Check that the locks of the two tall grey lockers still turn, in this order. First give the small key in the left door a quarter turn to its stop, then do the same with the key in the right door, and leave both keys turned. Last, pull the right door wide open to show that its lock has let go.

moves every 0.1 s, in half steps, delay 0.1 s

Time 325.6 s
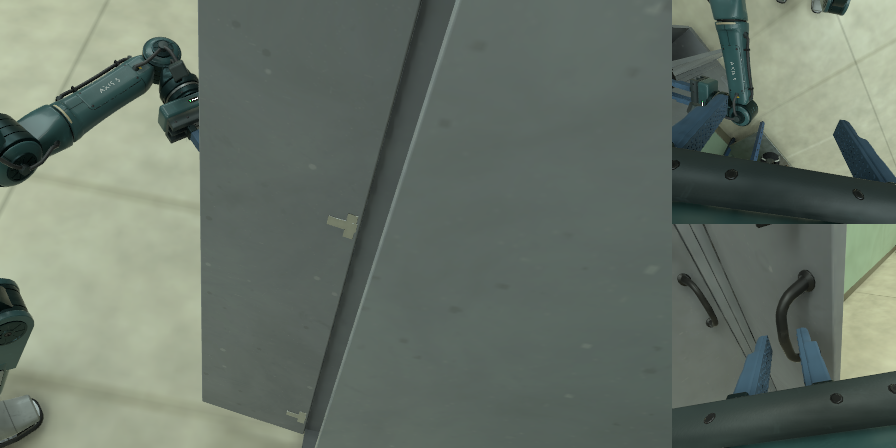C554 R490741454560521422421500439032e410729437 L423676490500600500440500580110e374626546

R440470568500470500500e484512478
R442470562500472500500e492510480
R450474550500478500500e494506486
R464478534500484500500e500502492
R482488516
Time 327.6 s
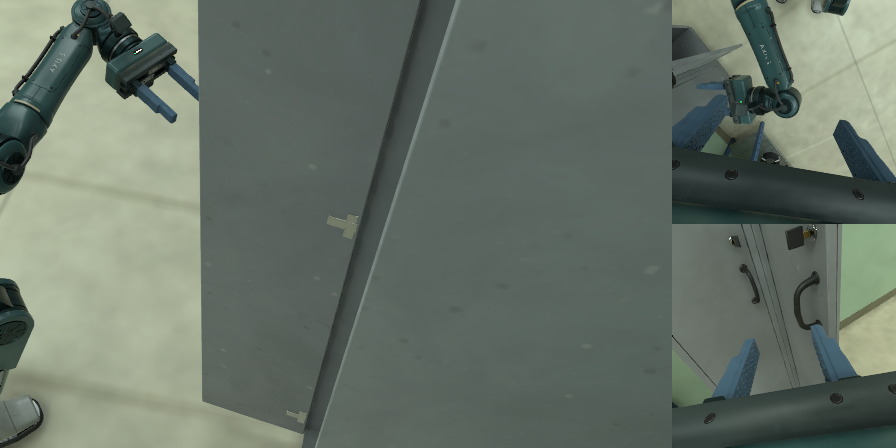C554 R474733471577521440439500421055e407731433 L423676490500600500440500580110e374626547

done
